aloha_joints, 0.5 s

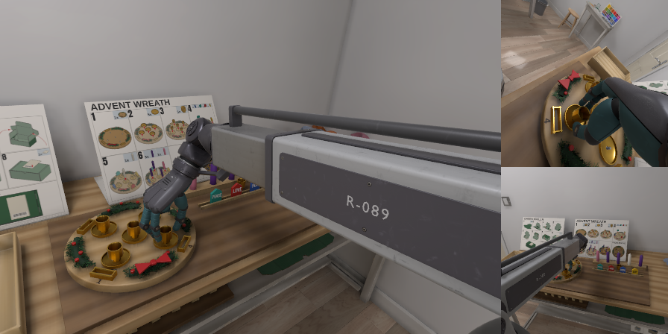R joints -2 79 158 36 -86 -106, 641 125 69, 2 0 -100, -21 98 0, 34, tips 15 23 121, 24 72 123, 6 72 123, -8 31 78, -18 33 70. Torso joints 693. Base. Camera 126 279 493, 73 -53 -43, -54 -84 10
[-0.029, 1.376, 0.158, 0.636, -1.504, -1.843, 0.36, 0.015, 0.023, 0.121, 0.024, 0.072, 0.123, 0.006, 0.072, 0.123, -0.008, 0.031, 0.078, -0.018, 0.033, 0.070, 0.693, 0.000, 0.000, 0.000]

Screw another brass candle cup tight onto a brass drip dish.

[-0.116, 1.397, 0.231, 0.394, -1.905, -2.475, 0.37, 0.015, 0.024, 0.121, 0.024, 0.072, 0.123, 0.006, 0.072, 0.122, -0.009, 0.031, 0.078, -0.018, 0.033, 0.070, 0.693, 0.000, 0.000, 0.000]
